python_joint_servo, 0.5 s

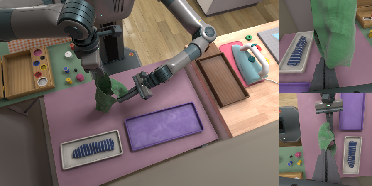R joints 123 33 -91 91 -60 103 -15, 570 -164 445, 0 5 -100, 98 -22 -1, 2. L joints 74 29 -82 101 -82 39 152, 603 -109 160, 4 -84 -54, -100 -3 -2, 2. Torso joints 680. Base. Camera 896 -167 1019, -32 18 -93, 35 94 6
right.servo_j([2.141, 0.577, -1.585, 1.588, -1.052, 1.802, -0.264])
right.gripper.move(0.002)
left.servo_j([1.291, 0.498, -1.424, 1.759, -1.422, 0.682, 2.648])
left.gripper.move(0.002)
torso.move(0.680)
base.move(0.000, 0.000, 0.000)

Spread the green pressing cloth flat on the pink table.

right.servo_j([2.094, 0.738, -1.465, 1.797, -0.965, 1.799, -0.947])
right.gripper.move(0.003)
left.servo_j([1.501, 0.589, -1.453, 1.946, -1.331, 0.987, 2.692])
left.gripper.move(0.000)
